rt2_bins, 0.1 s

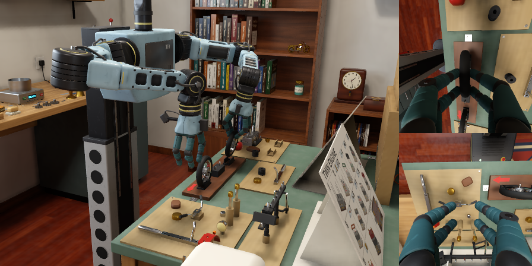R 357 -286 967, 0 0 -100, 1 100 0, 32, tips 19 -24 131, 19 24 131, -19 24 131, -19 -24 131. L 356 114 935, -20 0 -98, 98 0 -20, 11, tips 19 12 130, 19 -15 131, -19 -14 130, -19 13 130. Base. Camera 803 -1242 1370, -38 88 -29, 91 40 2

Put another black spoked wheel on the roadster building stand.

0 128 128 128 128 128 128 182 128 128 128 128 128 128 128 128 128 128 128 128 129 128 126 128 130 128 255 128 128 128 128 128 128 128 128 128 128 128 128 128 128 128
